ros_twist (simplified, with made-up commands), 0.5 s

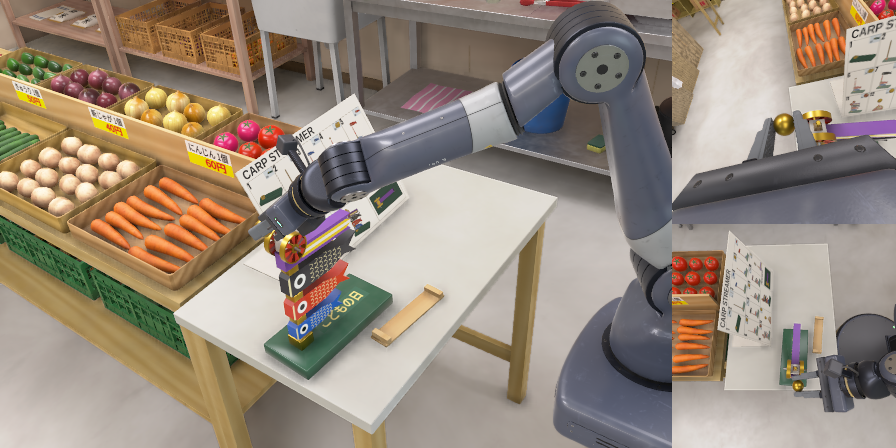R 626 255 334, 76 7 -64, 9 -100 -1, 28. Base. Camera -28 836 948, 53 -61 -59, -80 -60 -10

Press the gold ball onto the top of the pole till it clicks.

twist: {linear: {x: 0.005, y: -0.068, z: -0.005}, angular: {x: 0.01, y: -0.01, z: 0.02}}
gripper: {position: 0.001}
cmd_vel: {linear: {x: 0.000, y: 0.000}, angular: {z: 0.000}}
